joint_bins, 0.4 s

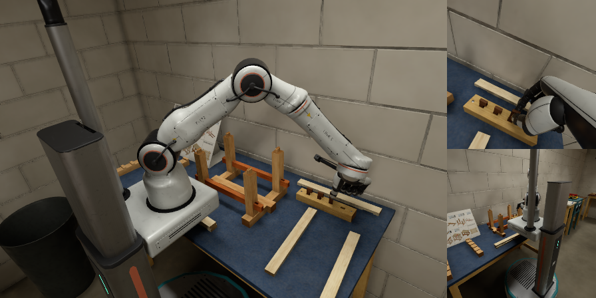R joints 50 49 90 -106 -50 101, 572 -369 86, 0 26 -97, 100 1 0, 0, tips 30 59 176, 31 82 176, 8 50 103, -13 47 96, -28 47 88. Torso joints 588. Base. Camera -316 -684 804, 61 64 -47, 68 -72 -10

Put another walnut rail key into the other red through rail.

128 118 130 122 123 139 0 128 128 128 128 128 128 128 128 128 128 128 128 128 128 128 128 128 128 128
